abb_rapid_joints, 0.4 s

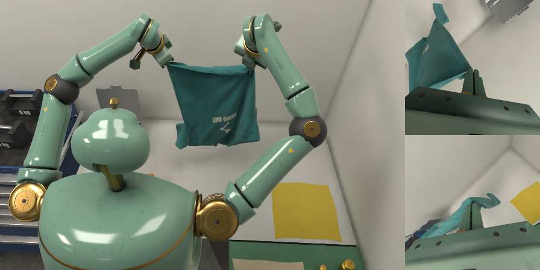R joints 139 48 -94 82 -123 119 -157, 547 -318 534, 50 0 -87, -42 -88 -23, 2. L joints 128 2 -77 64 -136 118 -28, 558 -30 529, 55 -9 -83, 67 64 37, 1. Torso joints 327. Base. Camera -321 -246 1131, 67 7 -74, 10 -100 -1
T_ROB_R: MoveAbsJ [139.2,47.6,-94.0,81.6,-123.0,118.6,-157.4], vmax, fine, tool0;
T_ROB_R: g_MoveTo 2.1;
T_ROB_L: MoveAbsJ [128.0,1.8,-76.7,63.6,-135.7,117.9,-28.4], vmax, fine, tool0;
T_ROB_L: g_MoveTo 1.3;
Set_torso [326.6];
Set_base [0.0,0.0,0.0];

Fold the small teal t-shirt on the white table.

T_ROB_R: MoveAbsJ [132.0,42.8,-91.1,74.7,-124.5,107.3,-153.5], vmax, fine, tool0;
T_ROB_R: g_MoveTo 0.0;
T_ROB_L: MoveAbsJ [122.7,1.9,-75.8,58.6,-141.6,109.6,-27.2], vmax, fine, tool0;
T_ROB_L: g_MoveTo 0.0;
Set_base [0.1,-0.1,0.0];
